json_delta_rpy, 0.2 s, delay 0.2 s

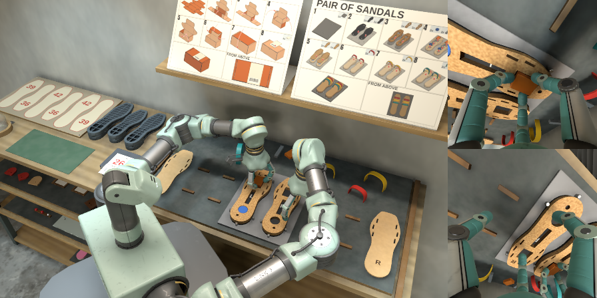R 560 -11 85, 1 2 -100, -60 80 1, 110, tips 0 -63 147, 55 31 147, -55 32 146. L 531 184 56, 11 -1 -99, -4 100 -2, 34, tips 0 26 146, 21 -11 146, -23 -12 146. Base. Camera -70 -637 1076, 37 66 -65, 86 -51 -2

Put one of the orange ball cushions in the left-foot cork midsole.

{"left": {"position": {"x": 1.6, "y": -0.4, "z": -0.8}, "rotation": {"roll": 0.7, "pitch": 1.8, "yaw": 0.0}, "grip": 0.14}}
